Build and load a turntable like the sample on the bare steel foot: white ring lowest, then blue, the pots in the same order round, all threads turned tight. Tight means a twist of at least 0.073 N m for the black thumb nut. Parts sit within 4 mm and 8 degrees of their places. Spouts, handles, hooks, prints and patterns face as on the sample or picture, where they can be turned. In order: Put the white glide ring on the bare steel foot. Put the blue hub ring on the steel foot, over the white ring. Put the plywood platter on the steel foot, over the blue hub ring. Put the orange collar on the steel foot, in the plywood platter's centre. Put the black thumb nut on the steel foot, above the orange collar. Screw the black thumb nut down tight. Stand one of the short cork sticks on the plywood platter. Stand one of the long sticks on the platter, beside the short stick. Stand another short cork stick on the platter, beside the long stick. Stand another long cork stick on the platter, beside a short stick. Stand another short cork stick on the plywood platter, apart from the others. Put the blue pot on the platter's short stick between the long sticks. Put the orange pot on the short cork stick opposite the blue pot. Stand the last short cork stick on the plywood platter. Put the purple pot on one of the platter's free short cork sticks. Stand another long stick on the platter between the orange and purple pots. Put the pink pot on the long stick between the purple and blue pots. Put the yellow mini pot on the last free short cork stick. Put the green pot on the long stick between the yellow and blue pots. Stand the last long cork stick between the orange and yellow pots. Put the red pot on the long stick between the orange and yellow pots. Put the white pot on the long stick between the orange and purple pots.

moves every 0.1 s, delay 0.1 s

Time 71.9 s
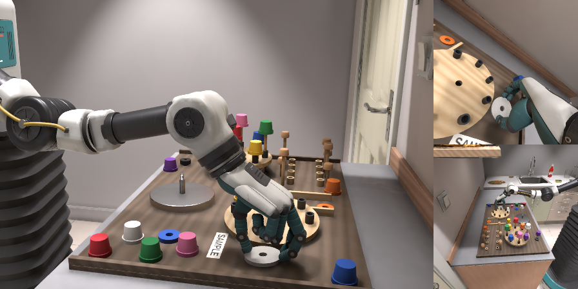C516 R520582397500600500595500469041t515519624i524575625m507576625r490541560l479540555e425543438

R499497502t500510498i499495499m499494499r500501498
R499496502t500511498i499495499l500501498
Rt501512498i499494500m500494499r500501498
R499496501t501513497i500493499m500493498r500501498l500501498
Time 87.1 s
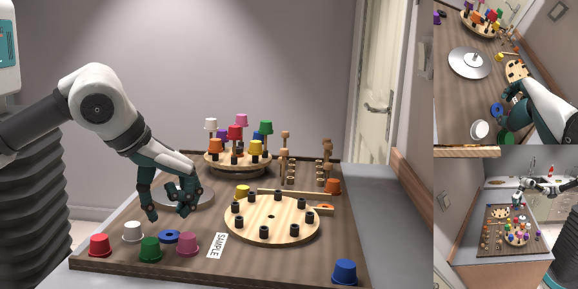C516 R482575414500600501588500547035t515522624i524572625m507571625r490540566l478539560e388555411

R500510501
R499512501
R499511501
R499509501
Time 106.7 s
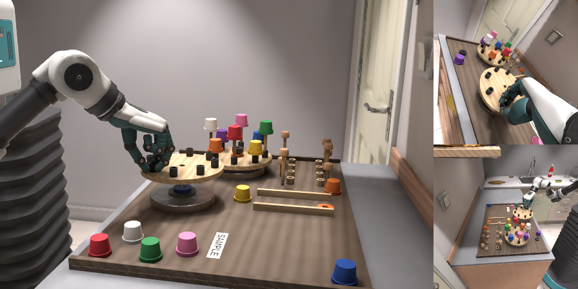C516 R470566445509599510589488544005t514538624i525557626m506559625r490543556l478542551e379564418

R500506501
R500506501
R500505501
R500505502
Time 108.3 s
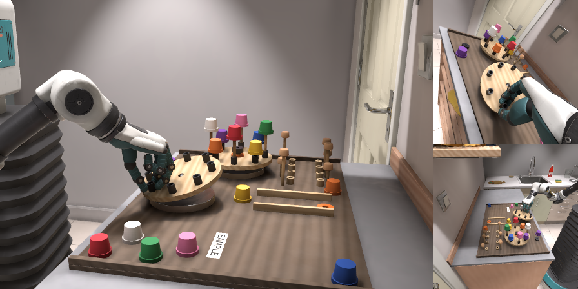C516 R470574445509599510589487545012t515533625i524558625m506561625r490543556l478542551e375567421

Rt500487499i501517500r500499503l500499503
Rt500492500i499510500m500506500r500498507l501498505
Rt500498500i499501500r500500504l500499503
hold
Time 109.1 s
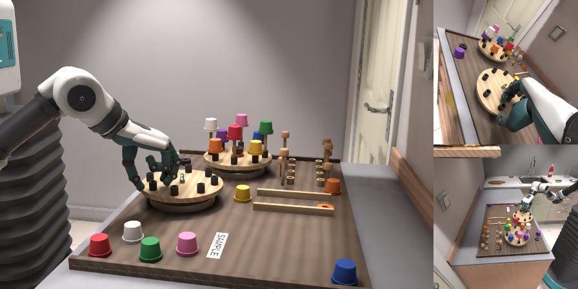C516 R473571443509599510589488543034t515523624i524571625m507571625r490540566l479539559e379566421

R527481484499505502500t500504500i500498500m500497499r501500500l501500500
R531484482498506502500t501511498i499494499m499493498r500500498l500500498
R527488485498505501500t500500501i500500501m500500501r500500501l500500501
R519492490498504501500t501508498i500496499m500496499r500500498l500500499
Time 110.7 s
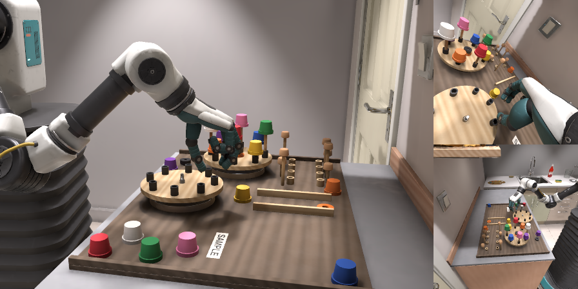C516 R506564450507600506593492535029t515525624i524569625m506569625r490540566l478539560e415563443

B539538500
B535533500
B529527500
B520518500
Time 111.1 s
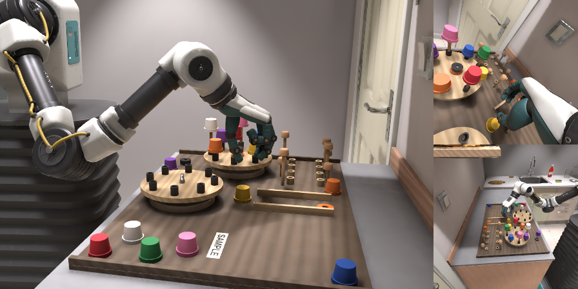C516 R522564464506600506593492535029t515525624i524569625m506569625r490540566l478539560e430562456

B509509499
hold
hold
hold
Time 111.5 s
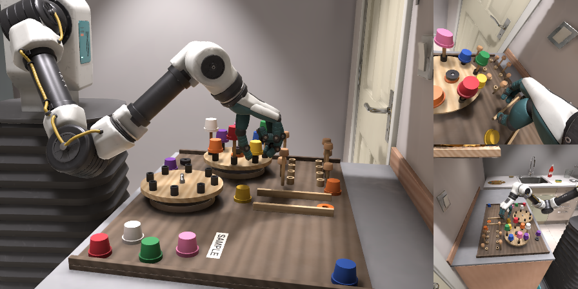C516 R523564465507600506593492535029t515525624i524569625m506569625r490540566l478539560e432562457

hold
hold
hold
hold
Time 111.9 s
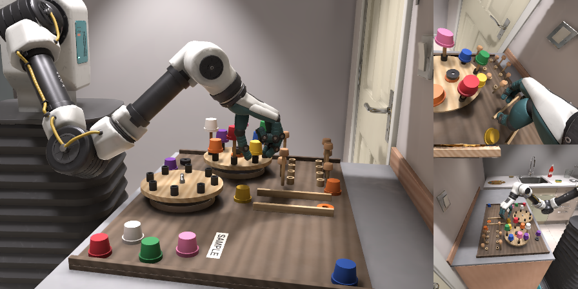C516 R524564465506600506593492535029t515525624i524569625m506569625r490540566l478539560e433562459

hold
R504498497500501500500
R513499493499503501500
R524502486498505502500
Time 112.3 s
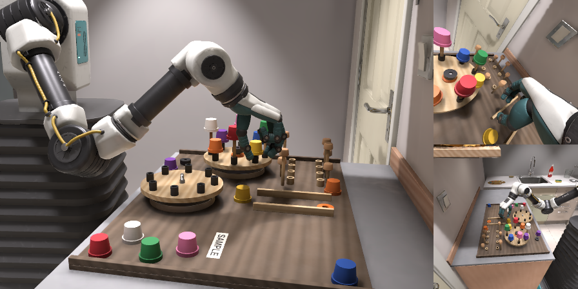C516 R526564463506600506594493533029t515525624i524569625m506569625r490540566l478539560e436562460

R534505480498506502500
R541509475498508502500
R543513472497509502500
R540516474497508502500
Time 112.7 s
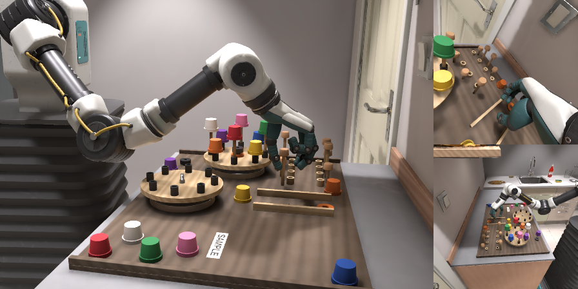C516 R543569452502600503597497522029t515525624i524569625m506569625r490540566l478539560e450554466

R534516478497507501500
R524512485498505501500
R514507491498503500500
R506502496499502499500
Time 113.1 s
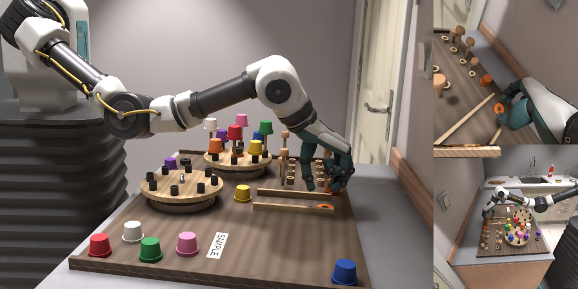C516 R554575445500600501599500515029t515525624i524569625m506569625r490540566l478539560e460545470

hold
hold
hold
hold
hold
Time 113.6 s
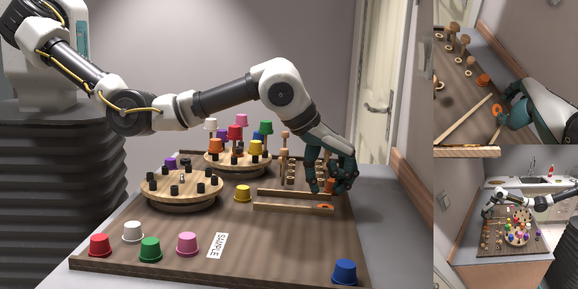C516 R555576444500600500599500514029t515525624i524569625m506569625r490540566l478539560e460544470

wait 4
R498497501
hold
hold
hold
R499504501
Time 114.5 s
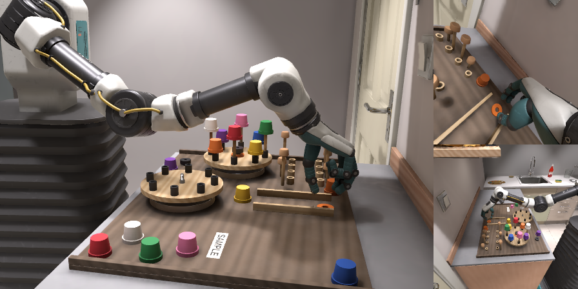C516 R555575444500600500599500514029t515525624i524569625m506569625r490540566l478539560e460545470

R499510500
R499513501500500499500
R499511501
R498509501
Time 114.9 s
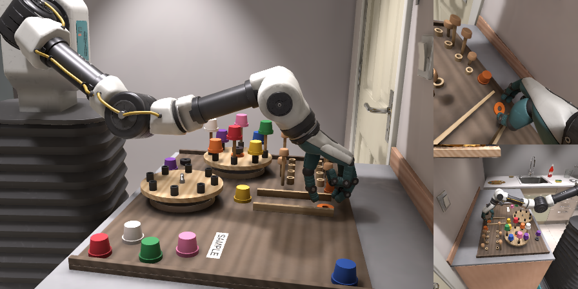C516 R555581444501600500599499514029t515525624i524569625m506569625r490540566l478539560e459546470

R499506501
R499503502
R499500501
R499499501
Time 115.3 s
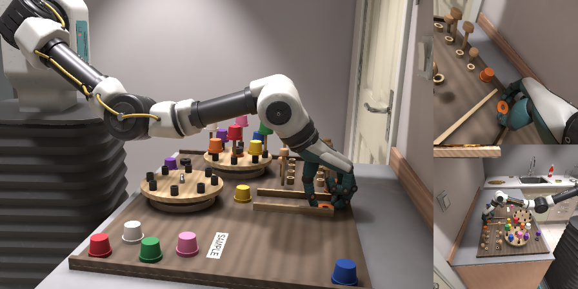C516 R555583444501600500599499514029t515525624i524569625m506569625r490540566l478539560e458547470

Rt500505500i500495500m500495500
hold
Ri500494500m500495500
Rt500501500i500494500m500500499
R499500501t500503499i500499499m500499499
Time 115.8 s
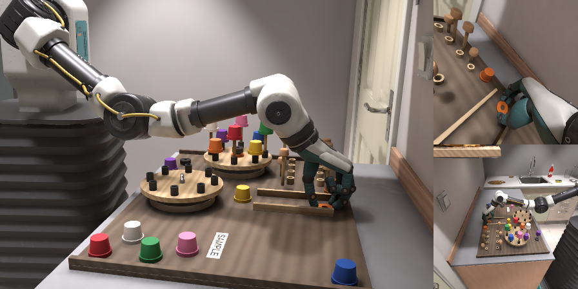C516 R555583444501600500599499514024t515525625i524564626m506565625r490540566l478539560e459546470

Rt501510498i499497499m500496499r500500499l501500499
Rr500500497l501500498
R499499501l500500497
Rt500507499r500500497
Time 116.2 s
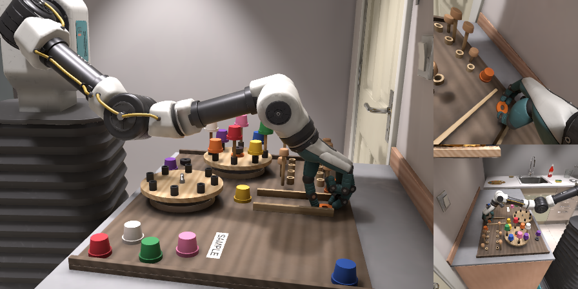C516 R555583444501600500599499514022t515527624i523564626m506564625r490540564l479539558e459547470

Rl500501498
R498499501r500501498
R498498501
hold
Rt500508498i500495499m500494498
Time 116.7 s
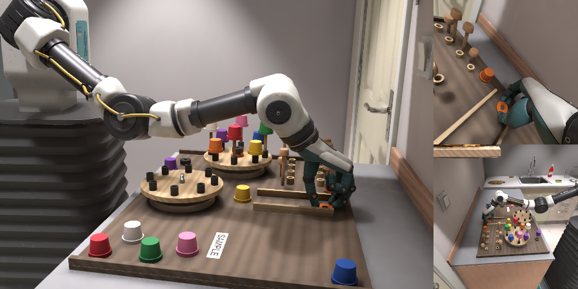C516 R555583444501600500599499514021t515528625i523563626m506565625r490541562l479540556e458547470

R499498501
hold
R499498501t501508498r500500499l500500499
Rt501507498i499498499r500501498l500500498
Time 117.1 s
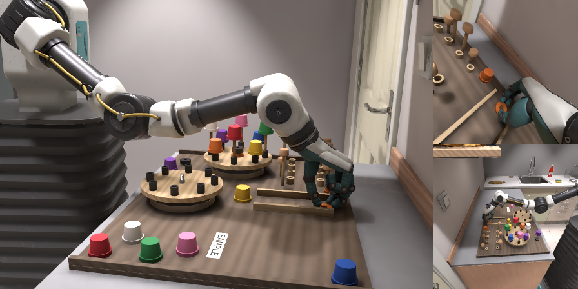C516 R555583444501600500599499514015t515531624i524560625m507562625r490541561l479540555e459547470

Rt501508498i499497499r500501497
Rt501509498m499495498l500501498
Rt501510497r499501497l500501498
Ri500497499l500501498
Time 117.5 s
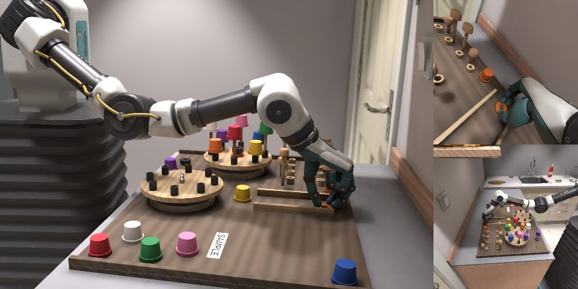C516 R555583444501600500599499514014t515532624i523559625m506562625r490542558l478541553e459546470

Rm500495498
hold
R499498501
R499497500
R499496500
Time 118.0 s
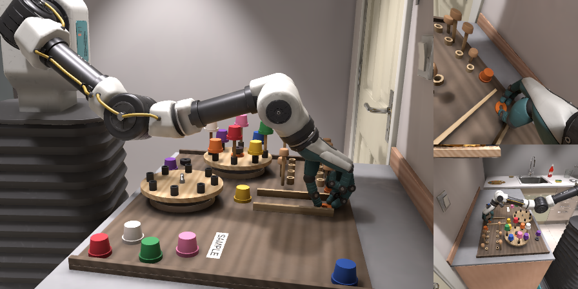C516 R555583444501600500599499514014t515532624i524559625m506562625r490543557l478542552e459546470

R499495501
R499494501
R499492501
R497489501500499500500
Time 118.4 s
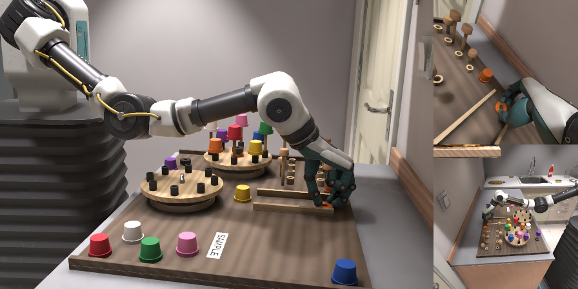C516 R555581444501600500599499514014t515532624i524559625m506562625r490543557l478542552e459546470

R495486500500498500500
R490479496500494500500
R483473493500490501500
R477471490500487500500t501510497r500501499l500500499
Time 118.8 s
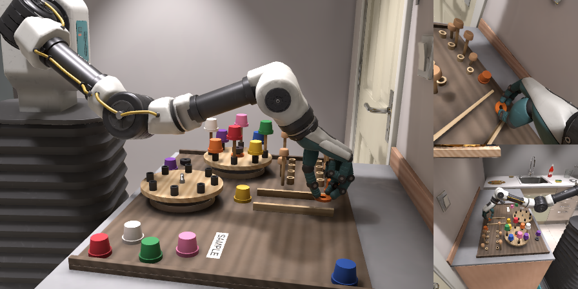C516 R552574442501600500598499520014t515532624i524559625m506562625r490543557l478542552e457545466

R473474489500485500500t501512497i499495499m500494498
R474479489500484501500t501513496i499495498m500493497
R477485491500486501500t501514496i499494498
R484491494500490500500m500492497
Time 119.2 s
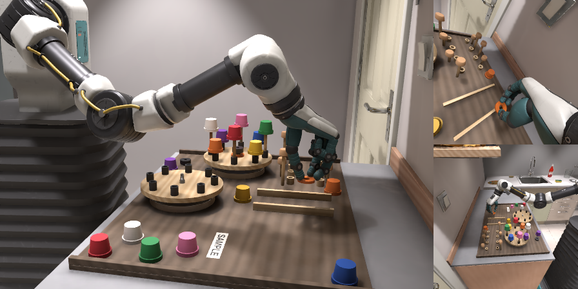C516 R541565437500600500591500542014t515532624i524560625m506563625r490543556l478542551e452543456

R489496497500494500500t501511496i499495498m500493497
R494497499t501509497i499497499m500495498
hold
hold
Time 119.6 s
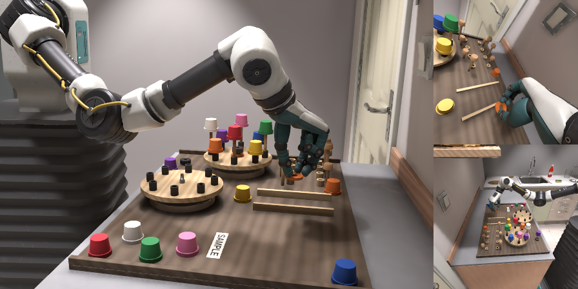C516 R538564436500600500587500548014t515532624i523560625m506563625r490543556l478542551e450543453

hold
B500503498
B498510492
B496521483
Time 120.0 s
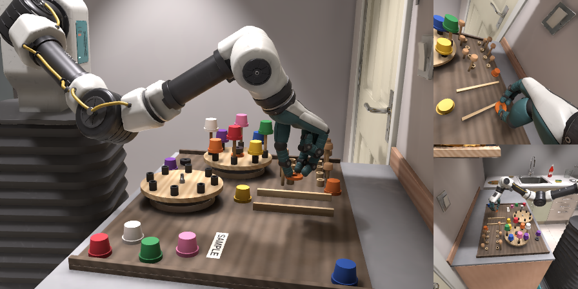C516 R537564435500600500588500548014t515532624i523560625m506563625r490543556l478542551e449543455

B494533474
B492543467
B491550461
B491555456
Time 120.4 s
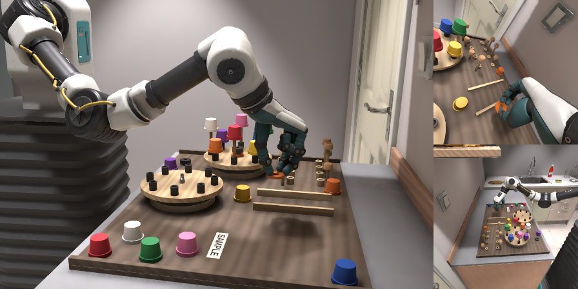C516 R525563440500600500592500540014t515532624i523560625m506563625r490543556l478542551e438543468

B491557454
B491557454
B491555456
B491551459
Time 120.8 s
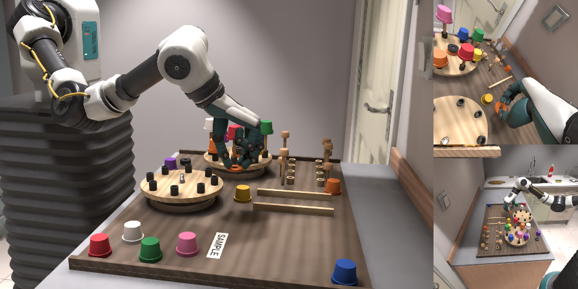C516 R506563448500600500596500527014t515532624i523560625m506563625r490543556l478542551e424543488

B492544464
B494537471
B495526479
B497515488
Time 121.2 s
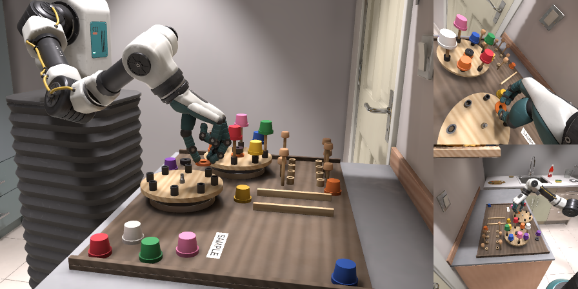C516 R494563456500600500599500517014t515532624i523560625m506563625r490543556l478542551e417543501

hold
hold
hold
hold
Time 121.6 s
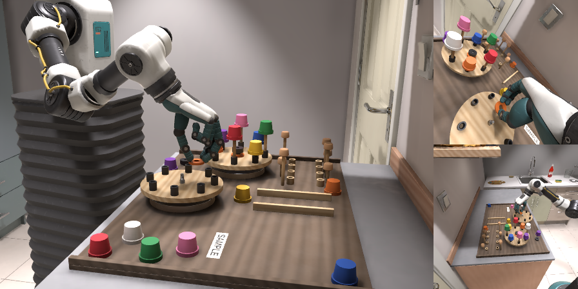C516 R492564456500600500599500516014t515532624i523560625m506563625r490543556l478542551e416543502

hold
hold
hold
hold
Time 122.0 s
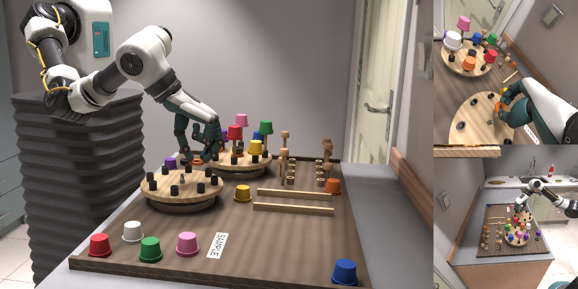C516 R492563457500600500599500516014t515532624i523560625m506563625r490543556l478542551e416543503

hold
hold
R496498502500498500500
R491498502500495500500
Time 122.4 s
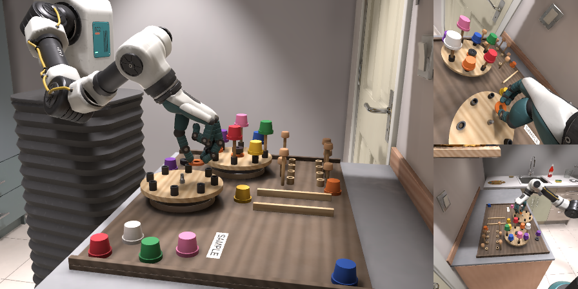C516 R492564456500600500599500516014t515532624i523560625m506563625r490543556l478542551e416543502

R486500500500492500500
R483502499500491500500
R485503500500492500500
R489501500500494500500
